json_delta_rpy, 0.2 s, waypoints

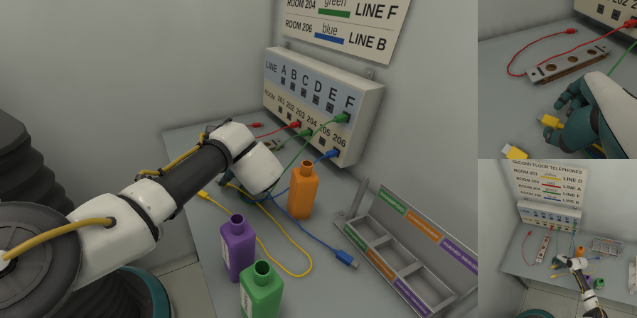R 416 -369 35, -8 58 -81, 99 14 0, 17, tips 15 25 124, 15 69 125, 6 43 74, -10 40 66, -21 39 60. Base. Camera 54 -666 442, 65 46 -60, 56 -83 -2

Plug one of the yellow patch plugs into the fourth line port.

{"arm": {"position": {"x": 1.2, "y": 2.8, "z": -3.3}, "rotation": {"roll": -0.1, "pitch": 0.0, "yaw": -0.1}, "thumb": {"thumb_x": 0.5, "thumb_y": 0.2, "thumb_z": 0.0}, "index": {"index_x": -0.1, "index_y": 0.2, "index_z": 0.0}, "middle": {"middle_x": -0.1, "middle_y": 0.1, "middle_z": 0.3}, "ring": {"ring_x": 0.0, "ring_y": 0.0, "ring_z": 0.1}, "little": {"little_x": 0.3, "little_y": 0.0, "little_z": 0.1}}}
